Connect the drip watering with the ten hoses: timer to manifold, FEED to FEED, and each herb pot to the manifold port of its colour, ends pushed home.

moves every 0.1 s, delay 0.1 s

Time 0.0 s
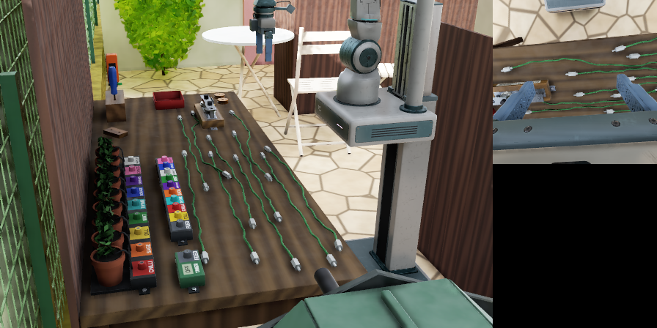C523 R515606723500600500521500402110e595512736

hold
B500500503
B500500509
B500500519
B500500530
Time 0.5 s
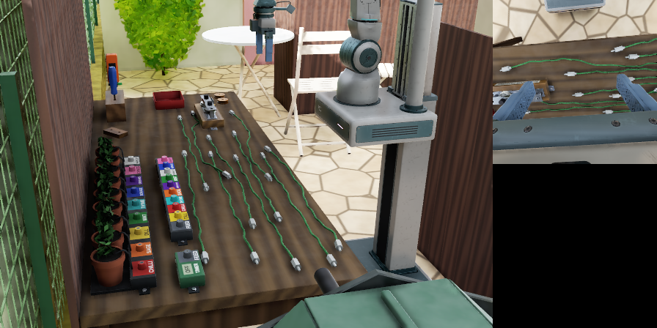C523 R515606722500600500522500402110e595512736

B500500539
R500500499 B500500547
B500500554
B500500561
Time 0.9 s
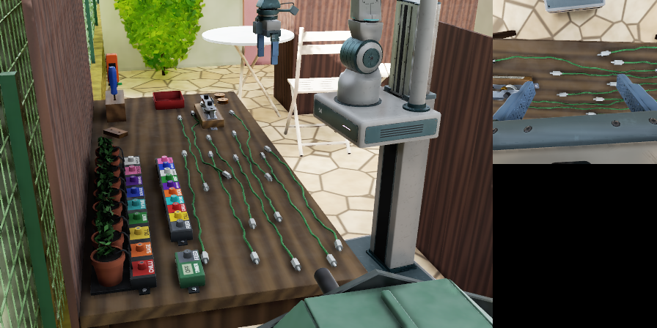C523 R518606710500600500534500406110e595512734

B500500567
B499500572
B499500577
R501500500 B500500580
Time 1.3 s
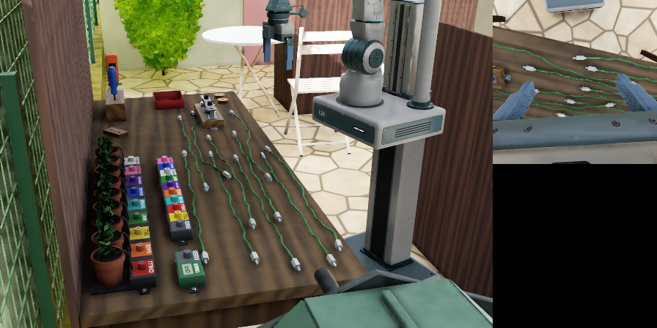C523 R526606692500600500552500414110e597512731

B500500583
B500500583
B500500584
B500500582
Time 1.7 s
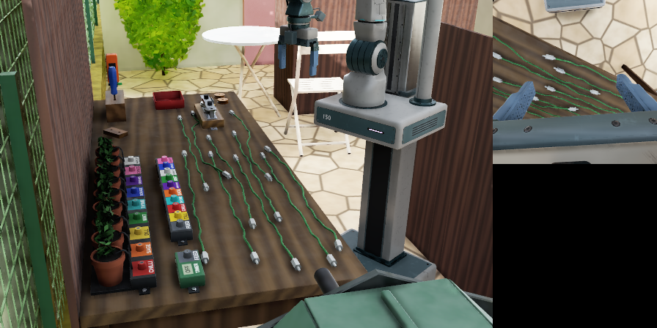C523 R540606672500600500571500430110e599512727

B500500580
B500500577
B500500573
B499500567
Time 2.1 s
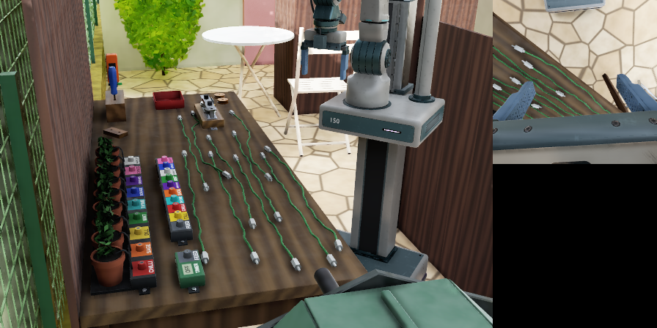C523 R558606657500600500585500448110e602512724

B499500560
B500500552
B500500545
R499500500 B500500536
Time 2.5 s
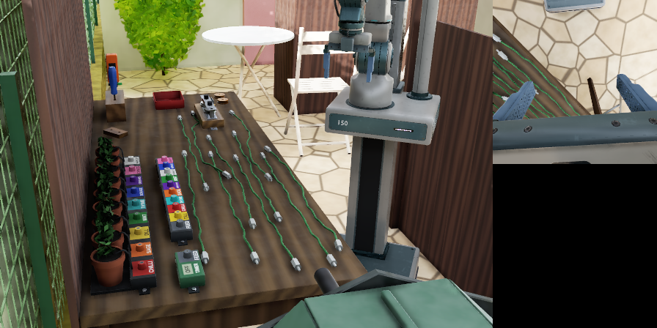C523 R573606649500600500593500464110e606512723

B500500527
B500500518
B500500509
R499500500 B502500506
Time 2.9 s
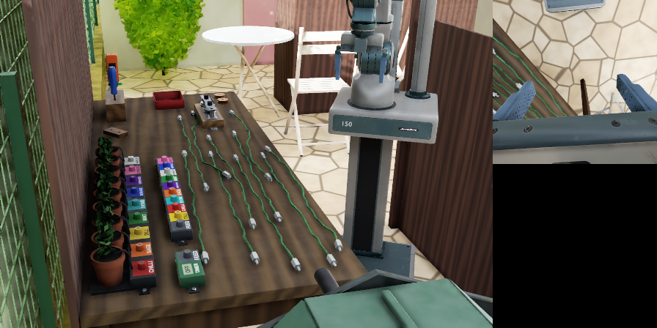C523 R580606646500600500596500471110e607512722

B506500512
B511500525
B516501538
R501500499 B520501549
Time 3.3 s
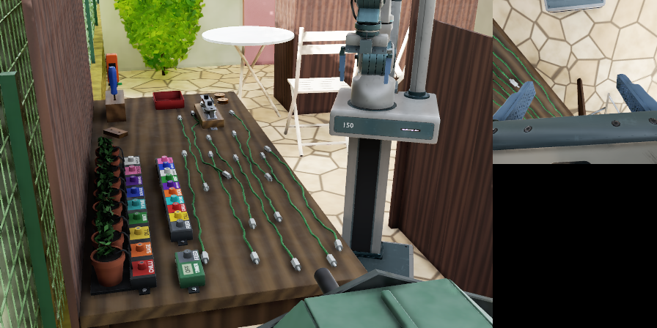C523 R583606642500600500597500475110e607512720

B524501557
B528502564
B531502571
R501500500 B533502575
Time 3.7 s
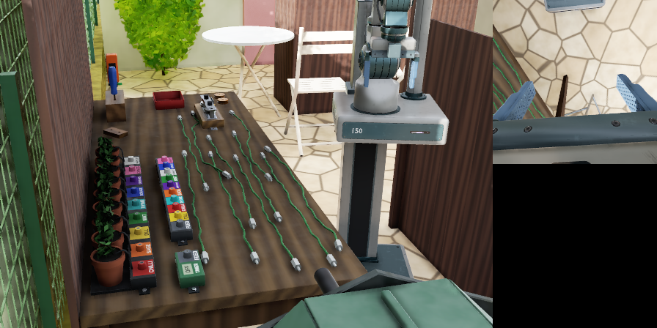C523 R599606627500600500600500493110e608512709

B534503577
B534503580
B534503578
B532502573
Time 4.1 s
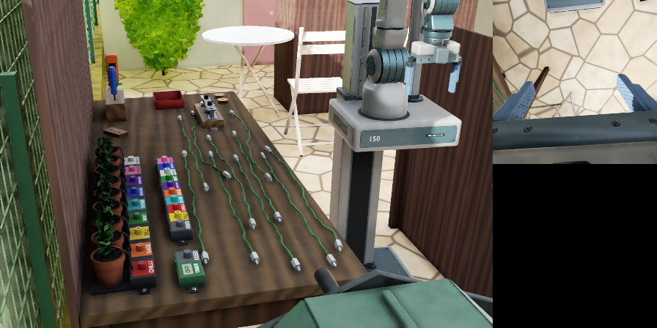C523 R623606613500600500599500516110e613512695

B530502568
B527502563
B524502556
B520501546
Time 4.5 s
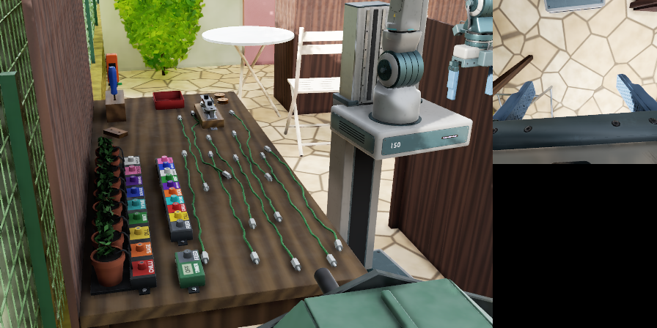C523 R646606605500600500593500536110e620512683

R499500500 B516501534
B511501523
B505501513
R499499500 B502501501
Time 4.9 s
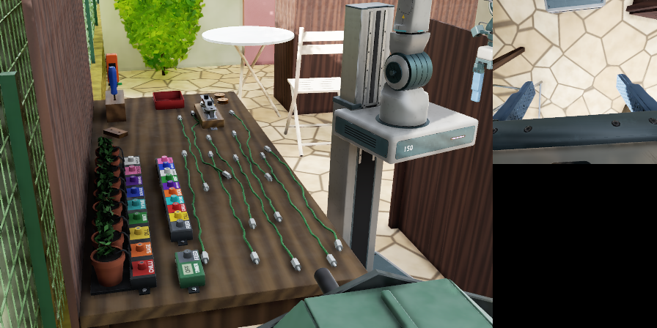C523 R657606603500600500590500545110e624512677

B504501490
B509500479
R500501498 B514500467
B518500457
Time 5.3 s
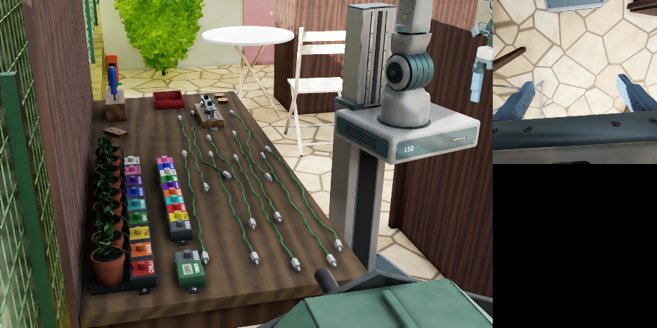C523 R655606599500600499591500541110e625512675

B521500448
B525499438
R499500500 B528499430
B531498423
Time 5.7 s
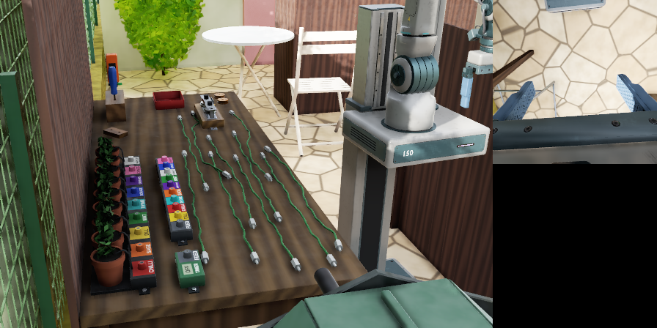C523 R644606586500600499596500527110e626512666

B532498418
B534497414
B535497413
B536497413
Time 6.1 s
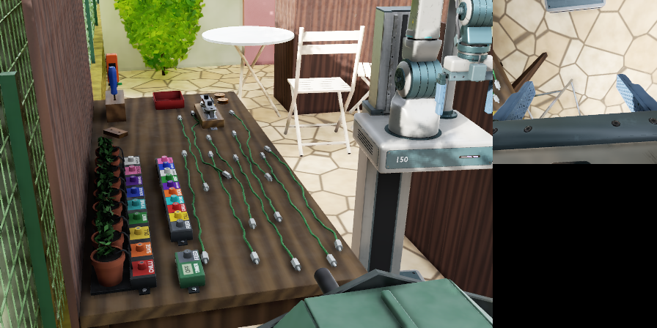C523 R624606570500600500600500505110e625512652

B535497415
R499500500 B534497417
B532497421
B531497427
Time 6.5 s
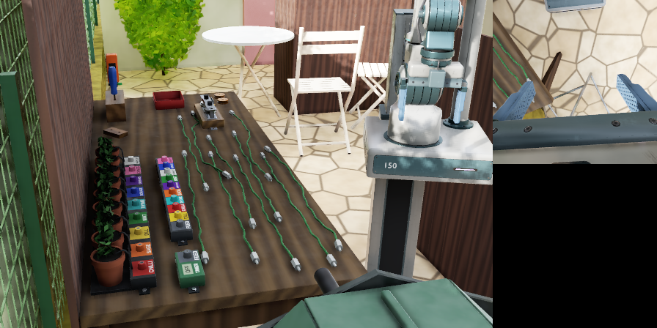C523 R599606558500600500598500481110e620512637

B528497434
B525497443
B521498452
R501499500 B518498462
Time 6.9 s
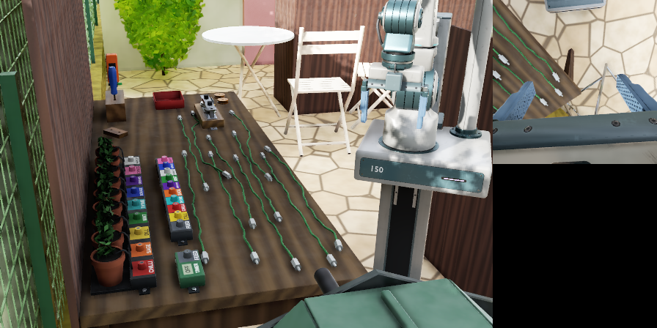C523 R578606553500600500593500462110e613512627

B513498472
R501500500 B509498481
B504499492
hold
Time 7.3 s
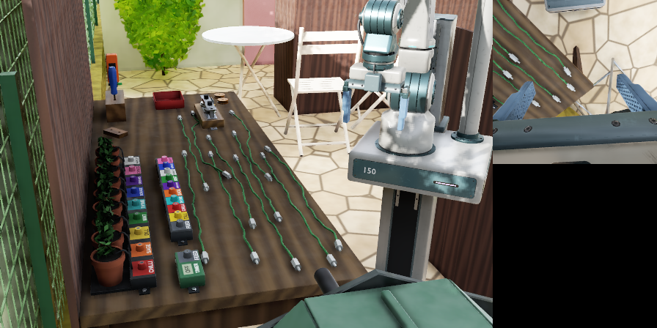C523 R569606551500600500589500455110e609512622

R501500500
hold
hold
hold
R491504508 B500500500
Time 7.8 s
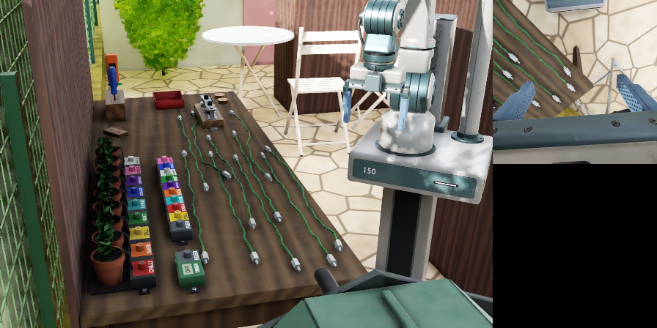C523 R570606551500600500589500455110e609512622

R481509517501499499500
R470513526502498498500
R463516532504497498500
R458518537505496498500
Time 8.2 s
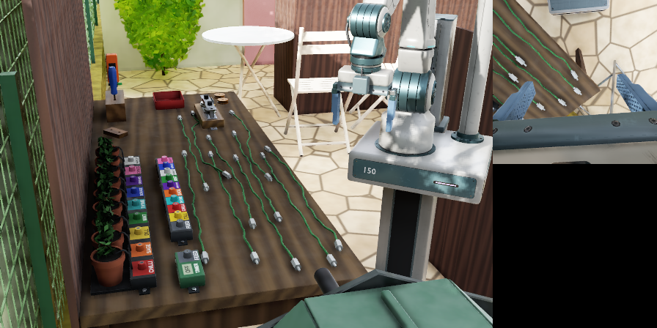C523 R562609558501600501590499457110e608512621

R455519539506496498500
R454519541507495498500
R453519541509494498460
R453519542510493497460
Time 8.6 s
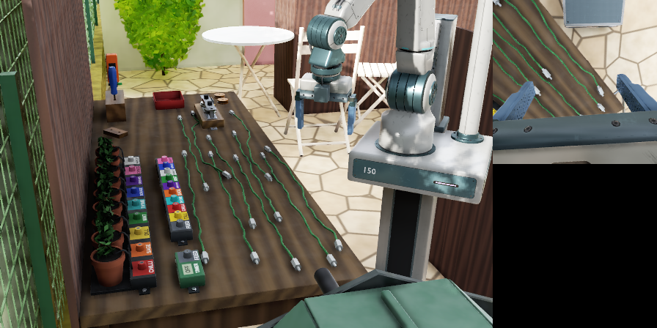C523 R544617575504599510593499462110e601513614

R453519542511492497460
R453519542511491497460
R453519542512491498465
R453519542512492498500
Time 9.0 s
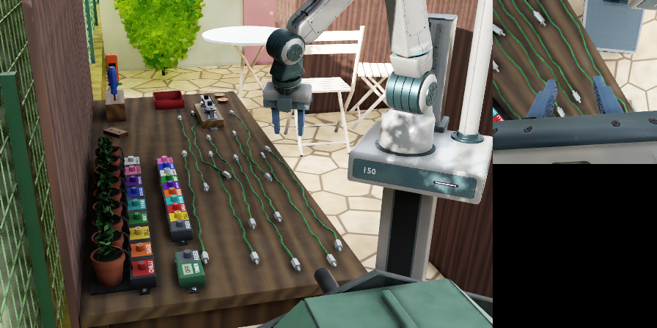C523 R524625593508596525596499473033e587517603

R453519541512492499500
R453519542512492499500
R453519542512491499500
R452519541511491500500
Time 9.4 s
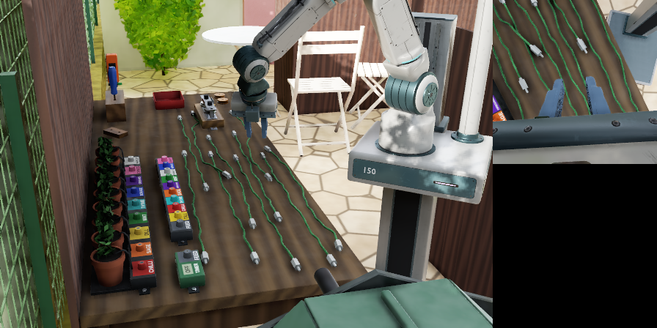C523 R505634612507590542599499485029e569527594

R452519541511491500500
R452519542512492501500
R452520541512492501500
R452521540511492501500
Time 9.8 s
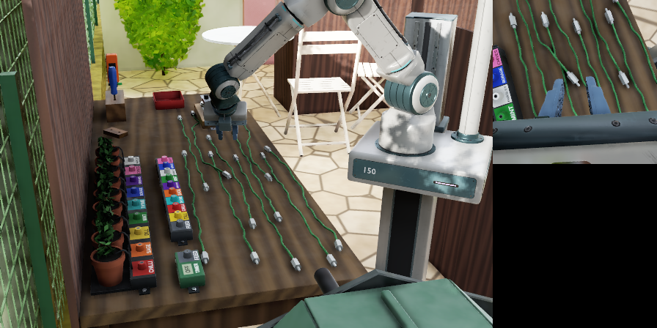C523 R485642631502582558600499497029e553540591

R453521540510492501500
R456521538508493502500
R460520535507495502500
R466519530505496502500
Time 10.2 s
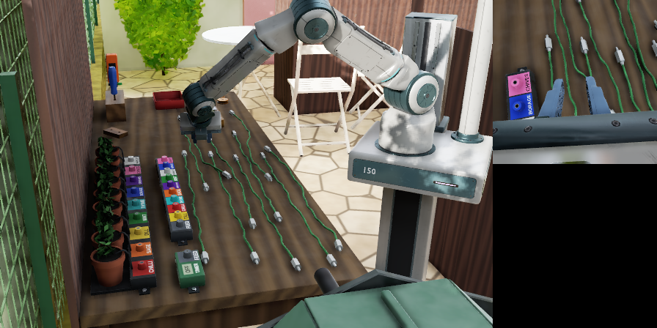C523 R466651648496572569600499507029e537556593

R472518525504496502500
R479516520503497502500
R486514515
R493508508
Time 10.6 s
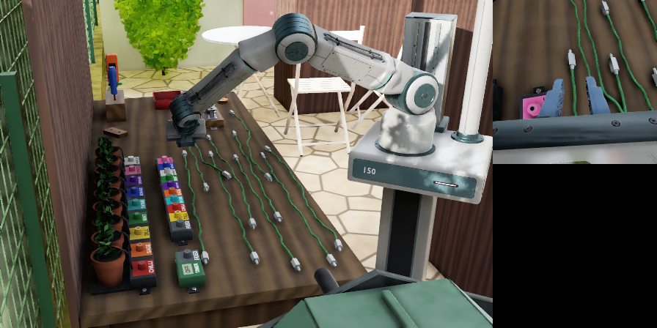C523 R454658660491568573599500512029e528568597

hold
hold
hold
hold
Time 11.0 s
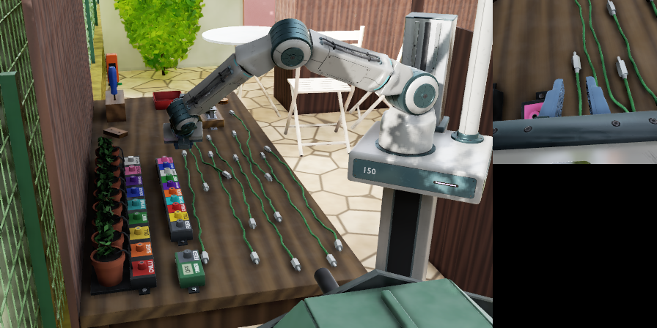C523 R452660662491567573599500512029e527571599

R498503511500499500496
R497507522
R496511529500498500500
R496513527
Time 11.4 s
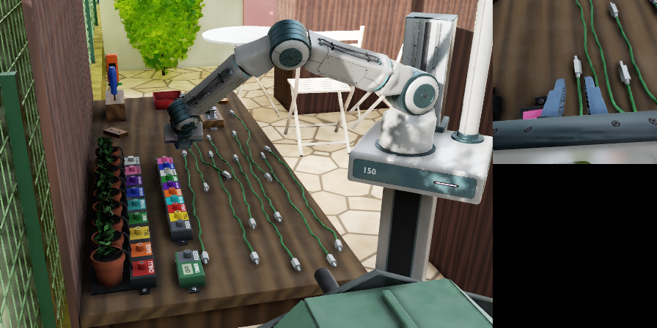C523 R451662667490567573599500513025e526572601

R498514522501499500500
R498514516
R499513510
R500510506
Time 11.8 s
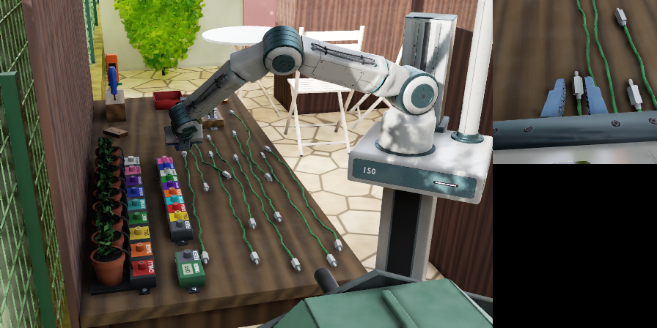C523 R450668677489567574599500515025e523577606

R500505502
hold
R500500500
hold
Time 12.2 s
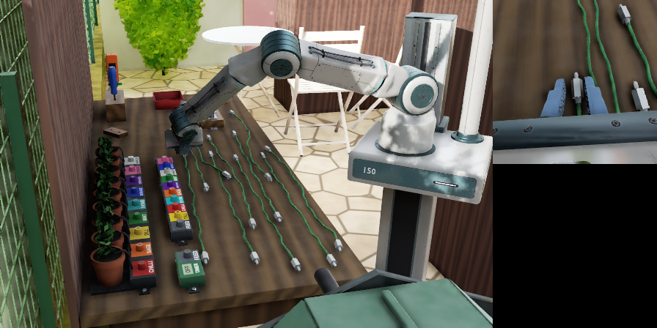C523 R450670678489567574599500515025e522579607

hold
R500501500499499500500
R500502500
R500503500500500501500
R500504500
R500503500500500500500
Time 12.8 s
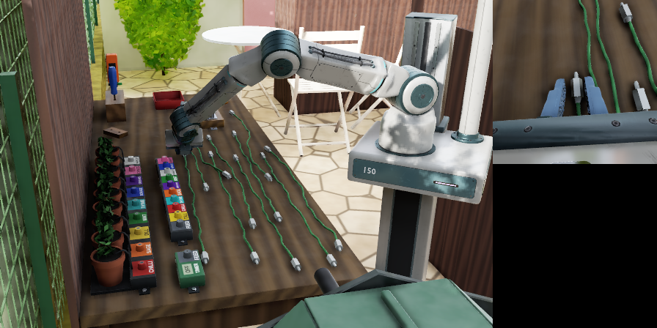C523 R450671678488567573599501516025e522579607

R500502500
R501502500
R500503500
R500503500
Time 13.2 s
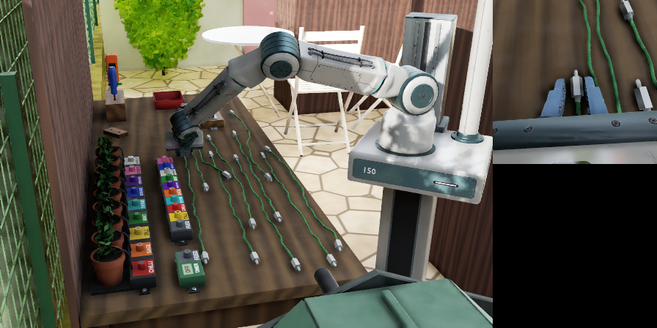C523 R450672678488567573599501516025e521580607

R500500500
hold
hold
hold
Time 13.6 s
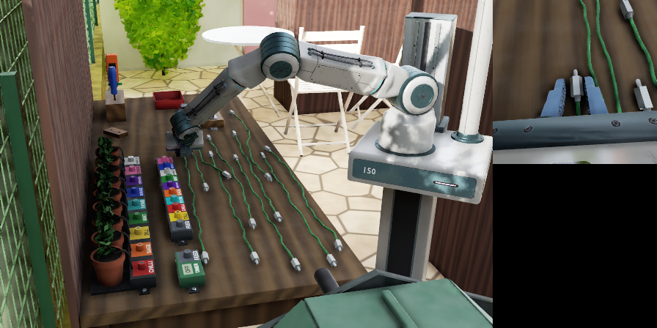C523 R450673678488567573599500516025e521580607

hold
hold
R500500500500500500475
hold
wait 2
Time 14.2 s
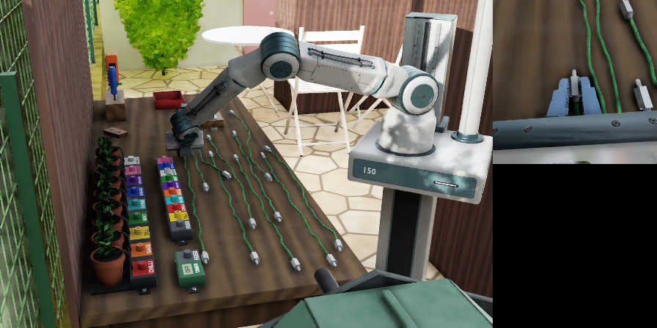C523 R450673678488567573599500516015e521580607

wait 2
R500488500499501500500
R501476499497502500500
R502465498493507500500
R503462497488512499500
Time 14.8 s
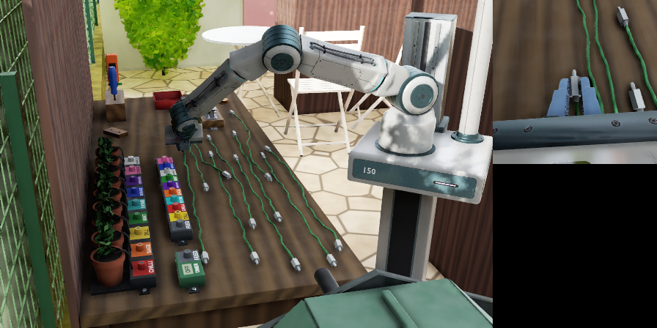C523 R451666678490569571599501513015e523576608

R502460495484516499500
R503460494481517500500
R503460492481518501500
R503459491481518502500
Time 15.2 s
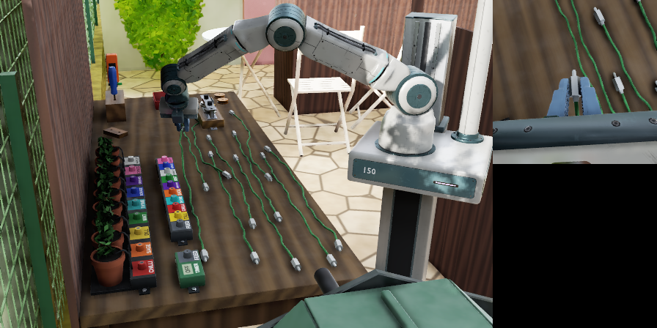C523 R452649676504584554599502490015e526564620

R502460489481518504500
R502460488481518505500
R503460485482518506500
R502463481482518507500
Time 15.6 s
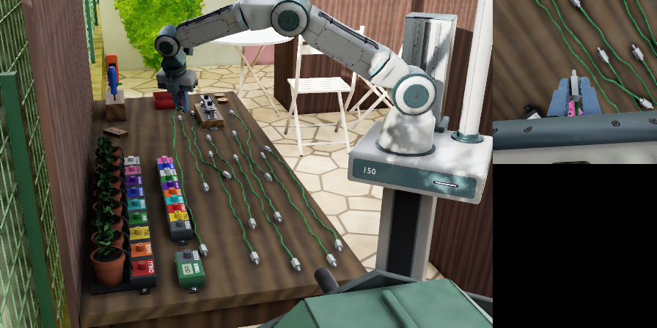C523 R453632671509596527593502464015e530558631

R503474471483518508500
R503489463484518509500
R501507461484518511500
R496519463485518512500
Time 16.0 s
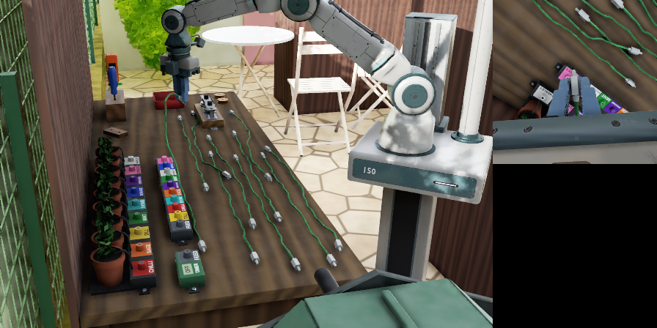C523 R454623658499600502580502440015e536549634

R489525467486518513500
R481525470487518513500
R472520474488518514500
R464515479489518516500
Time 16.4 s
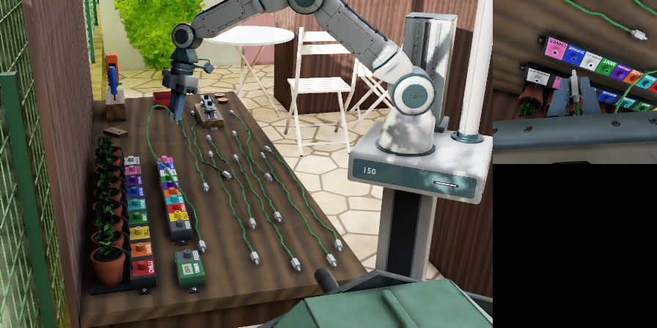C523 R447634644478596485561501420015e540544633

R458509483490518517500
R456506487491517517500
R456507490492517518500
R459512493494517517500
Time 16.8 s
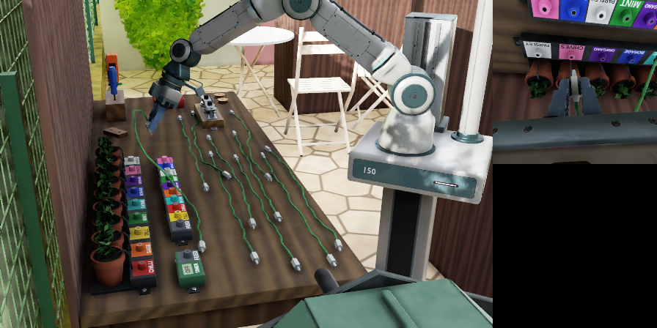C523 R430637638451585481538501407015e537548634

R468520496496514514500
R479526497498510510500
R489526499499505506500
R496520500
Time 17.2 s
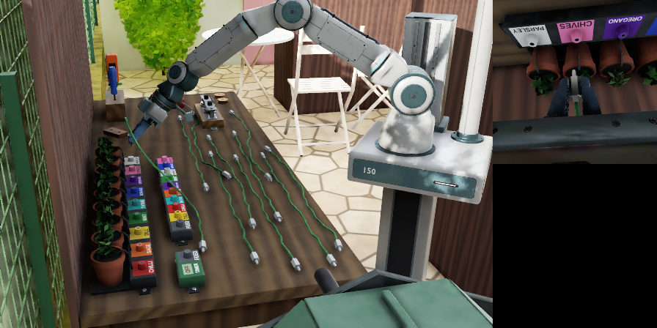C523 R418647636434574488520501402015e532556636

R499511501
R500504499
hold
hold
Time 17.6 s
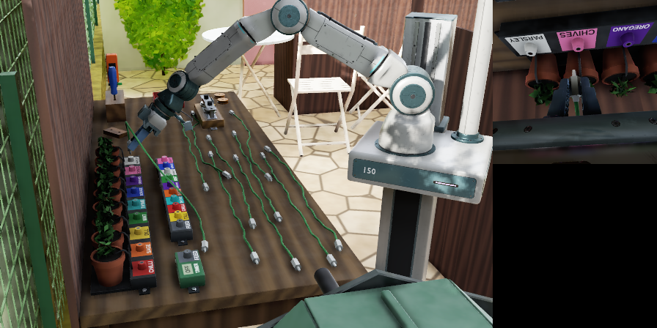C523 R417651636433573488519501402015e530559639

hold
hold
R501501500
R501503500499499500500
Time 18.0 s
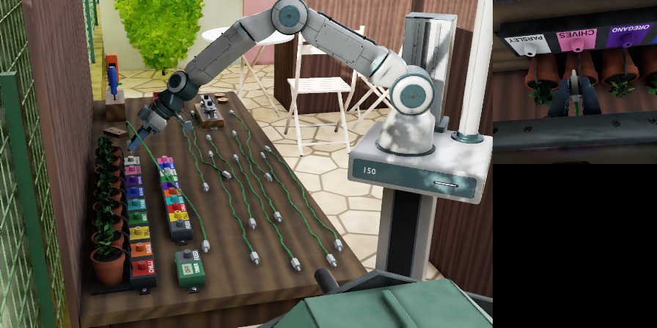C523 R417651636433573488519501402015e530559639

R501505500
R501505500499499500500
R501506499
R500506499
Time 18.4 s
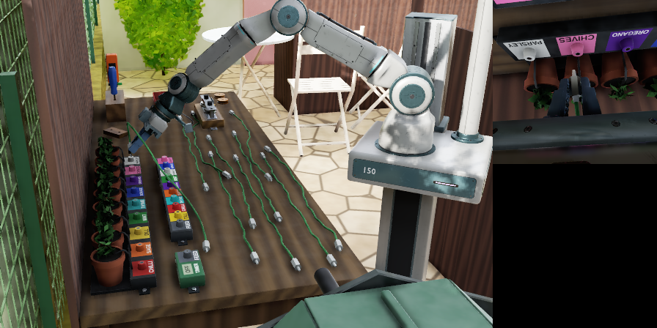C523 R417653636433573486521500402015e530560641

R500505500
R500505501
R501506501
R500506500
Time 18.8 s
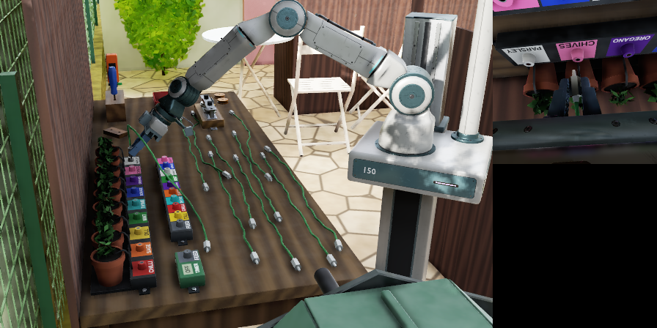C523 R417655636433573486521500402015e529562642

R500506499
R500505499
R500505500
R500505500
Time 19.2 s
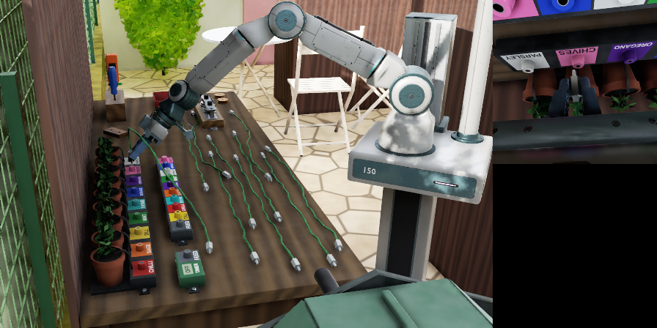C523 R417658636433573486521500402015e528564643

R500505500
R500506500
R501506500
R501509500
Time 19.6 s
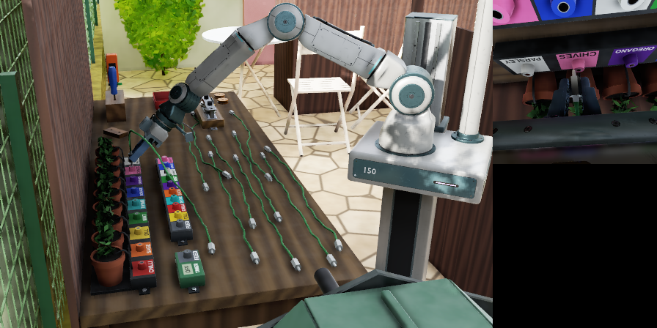C523 R417659636433572486521500402015e528565644

R501511500
R501514500
R500516500
R500518500
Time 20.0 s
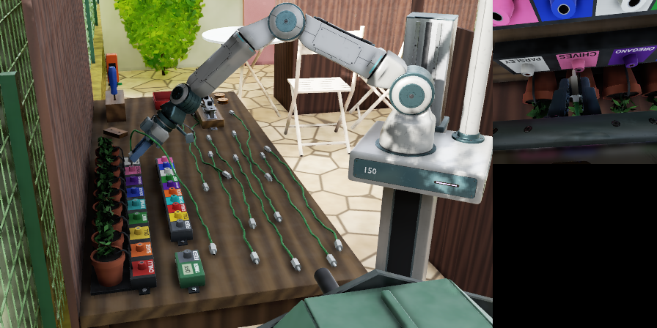C523 R417659636431571486521500402015e528566646

R500521500
R500523500
R500526500
R500528500
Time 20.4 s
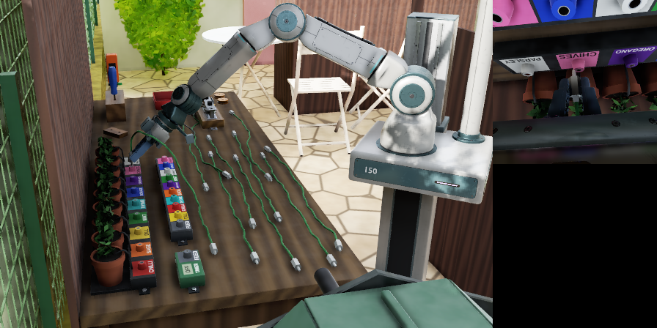C523 R418659636430570485521500402015e528566647

R497503500500500499500
hold
hold
hold
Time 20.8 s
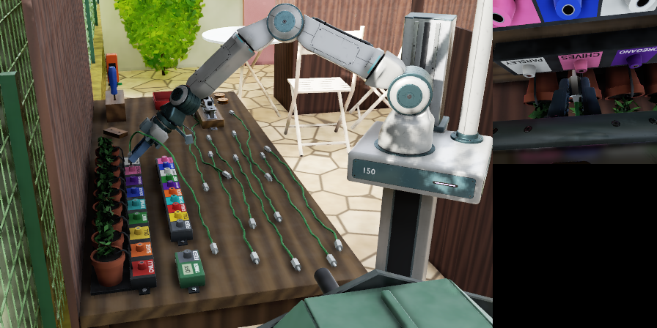C523 R417661636431571486520500402015e528566648

hold
hold
R500497498
R500496497
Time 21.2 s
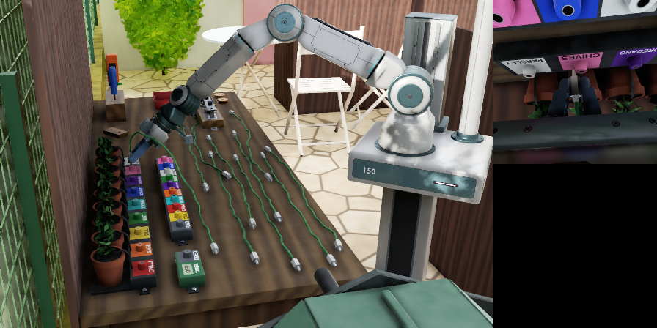C523 R417660636431571486520501402015e528566647

hold
R501498498
R501499501
hold
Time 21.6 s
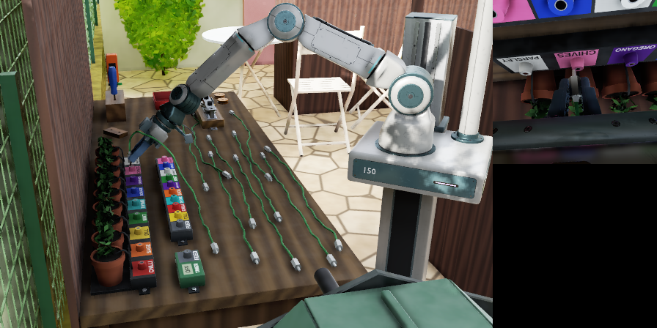C523 R417659635431571485521500402015e528566646

hold
hold
R500501500
R500504500
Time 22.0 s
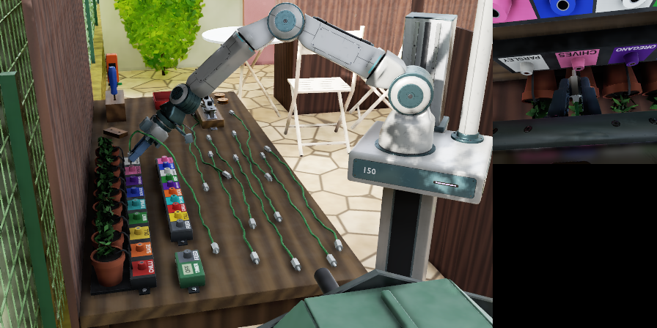C523 R417659636431571485521500402015e528566647

R500505500
R500508500
R500510500
R500513500
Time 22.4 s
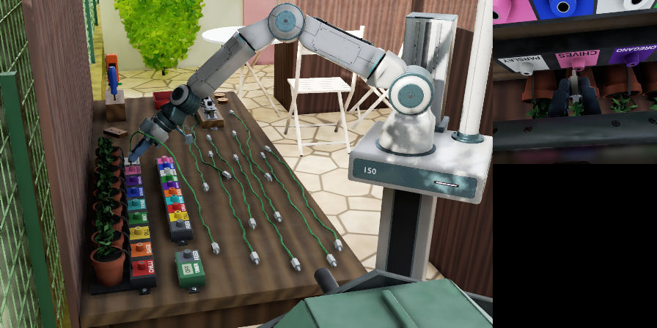C523 R417659636430570485521500402015e528566648

R500515500
R500518501
R500520501
R499523501
